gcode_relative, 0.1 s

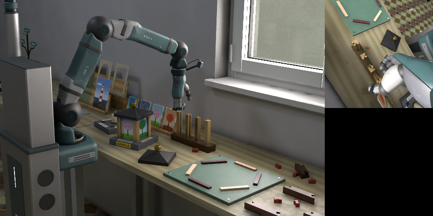R 574 -95 174, 58 19 -79, -75 -25 -61, 39, tips 15 16 124, 23 69 98, 5 71 103. Base. Camera -761 -1630 710, 60 76 -26, 79 -62 1

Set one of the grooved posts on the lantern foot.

G91 G1 X1.2 Y-5.2 Z-3.9 A0.2 B0.2 C-3.2 S39.2
